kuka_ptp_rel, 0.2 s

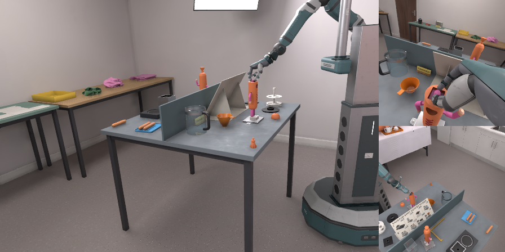R joints -90 40 105 -13 43, 28 643 266, -41 30 -86, 54 84 3, 6, tips 16 32 123, 16 62 124, 7 44 72. Torso joints 785. Base. Camera -1663 967 536, 95 5 -31, 3 -100 -7

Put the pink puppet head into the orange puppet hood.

GRIP(0.0)
SET_thumb({thumb_x 0.1, thumb_y 3.6, thumb_z -0.8})
SET_index({index_x 1.0, index_y -3.7, index_z -0.9})
SET_middle({middle_x 0.0, middle_y 1.0, middle_z -1.9})
